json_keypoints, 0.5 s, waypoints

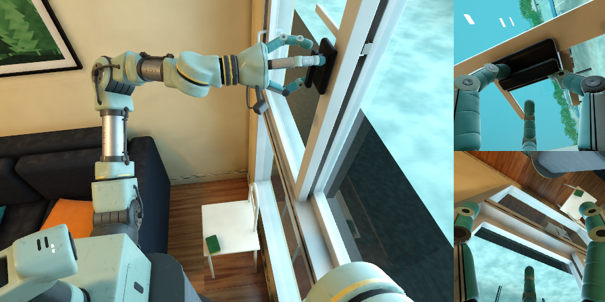R 422 -95 1453, 0 0 -100, 0 100 0, 142, tips 0 -82 147, 71 41 147, -71 41 147. L 526 353 1638, 100 0 1, 1 -12 -99, 63, tips 0 37 146, 36 -18 147, -35 -20 147. Camera 324 -108 1936, 3 64 -77, 99 -10 -5
{"right": {"points": [422.0, -95.2, 1573.3, 421.9, -176.5, 1453.4, 421.8, -14.4, 1453.1], "thumb": [0.0, -81.8, 146.7], "index": [70.7, 40.8, 146.7], "middle": [-70.7, 40.8, 146.7]}, "left": {"points": [406.1, 354.1, 1636.9, 526.4, 348.4, 1596.7, 525.9, 358.5, 1678.9], "thumb": [0.0, 37.4, 146.2], "index": [36.0, -17.8, 146.9], "middle": [-35.3, -20.2, 146.9]}}

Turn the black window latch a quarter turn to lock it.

{"right": {"points": [423.6, -99.2, 1572.6, 423.5, -180.2, 1452.6, 423.6, -18.1, 1452.6]}, "left": {"points": [391.8, 345.8, 1641.2, 511.7, 353.5, 1560.5, 511.8, 337.3, 1721.8], "thumb": [0.0, 84.0, 145.5], "index": [72.0, -49.3, 143.9], "middle": [-71.3, -41.2, 146.2]}}
